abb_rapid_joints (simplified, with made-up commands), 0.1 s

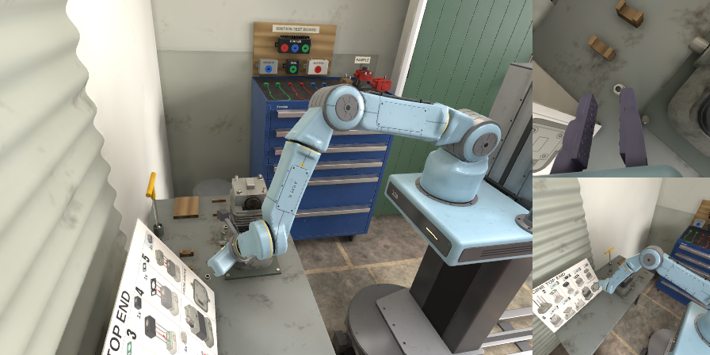R joints -1 73 21 82 88 -60 155, 731 50 86, 57 -47 -68, -66 -75 -3, 23. Torso joints 575. Camera 746 663 691, -18 -84 -51, -98 18 5
MoveAbsJ [-1.3,72.8,21.2,82.0,87.8,-60.5,155.2], v10, fine, tool0;
g_MoveTo 22.9;
Set_torso [574.7];

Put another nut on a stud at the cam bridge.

MoveAbsJ [-1.8,75.8,19.2,83.0,76.5,-60.6,160.3], v200, fine, tool0;
